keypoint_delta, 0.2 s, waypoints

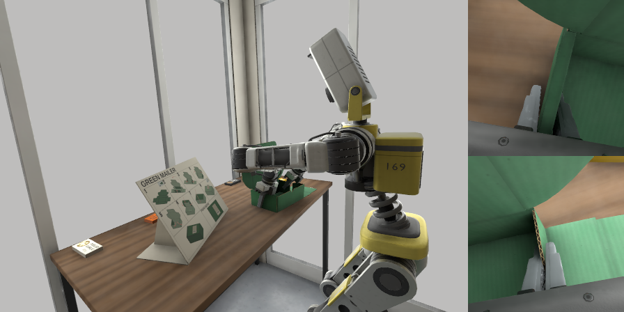R 262 396 1192, -41 80 43, 72 0 69, 2. L 105 419 1019, -28 95 16, 71 9 70, 16. Base. Camera 438, -1 17 99, 100 7 0

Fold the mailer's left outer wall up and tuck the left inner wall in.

R500507502498502497505502503 L502519500487497498494497504 B500500500
